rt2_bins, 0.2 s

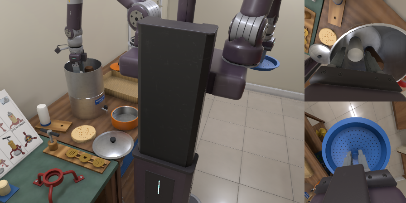R 462 -280 1122, 24 -5 -97, -22 -98 0, 21. L 107 571 1015, 0 1 -100, 94 35 0, 59. Base. Camera -796 -174 1579, 79 29 -54, 37 -93 3

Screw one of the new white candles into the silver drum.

0 128 128 128 128 128 128 211 129 129 127 127 128 197 84 128 128 128
